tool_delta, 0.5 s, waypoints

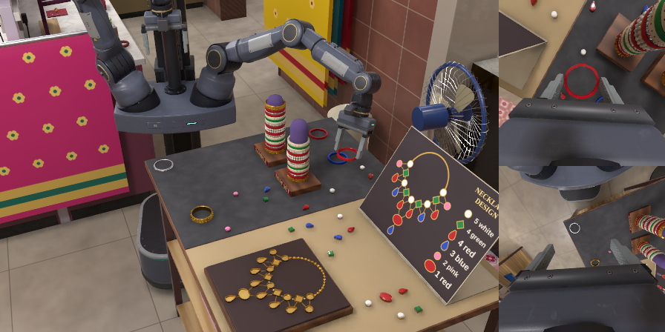R -281 691 1649, 0 100 0, 100 0 10, 110. L 293 970 1462, -22 94 -26, -76 0 65, 70. Base. Camera 1093, -1 57 82, 100 2 0

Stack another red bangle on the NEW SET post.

R500500500500500500500 L601564382494500516494 B500500500
